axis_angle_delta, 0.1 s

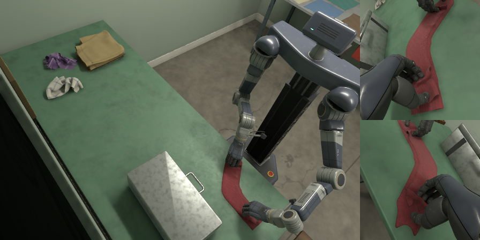R 408 43 818, 1 0 -100, 84 55 1, 34, tips 15 23 124, 21 72 125, 4 71 125, -13 71 121, -28 73 110. L 543 292 820, 0 0 -100, -14 99 0, 33, tips 15 -23 124, 21 -71 125, 4 -71 125, -13 -71 121, -28 -74 109. Base. Camera 1137 279 2041, -43 -41 -80, -77 63 10

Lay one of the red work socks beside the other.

right position: -0.2 -0.1 0.0; gripper: 4.1; thumb: 0.0 -0.5 0.0; index: 0.0 0.3 0.0; middle: 0.0 0.4 0.0; ring: 0.0 0.4 0.0; little: 0.0 0.4 0.0
left position: -0.1 0.2 0.0; gripper: 4.1; thumb: 0.0 0.4 0.0; index: 0.0 -0.4 0.0; middle: 0.0 -0.4 0.0; ring: 0.0 -0.4 0.0; little: 0.0 -0.4 0.0
base: 0.0 0.0 0.0
